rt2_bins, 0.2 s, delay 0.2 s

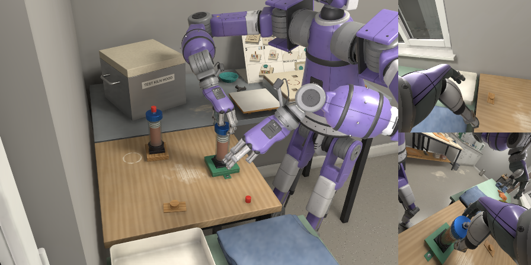R 371 -103 169, 0 -1 -100, 1 100 -1, 63, tips 15 8 125, 24 86 126, 7 86 126, -10 41 65. L 510 138 254, 9 -49 -87, -98 -18 0, 96, tips 15 9 124, 23 -103 125, 6 -103 125, -10 -40 66. Base. Camera 1072 714 818, -50 -68 -53, -81 59 0

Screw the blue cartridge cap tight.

0 128 128 128 128 128 211 87 128 128 128 128 128 128 128 128 128 128 128 128 128 128 128 128 128 128 1 128 128 128 128 128 128 128 128 128 128 128 128 128 128 128
